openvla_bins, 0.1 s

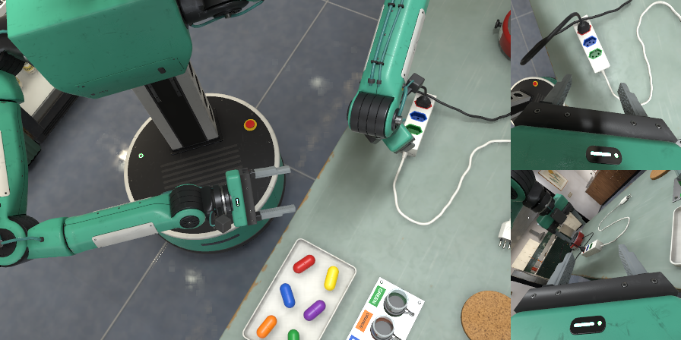R 66 41 1140, 98 -16 7, 14 95 29, 76. L 294 -85 1145, 42 5 90, 53 79 -30, 80. Camera 1208, -15 -40 -91

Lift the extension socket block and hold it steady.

139 123 136 124 140 115 176 134 133 137 123 125 104 185
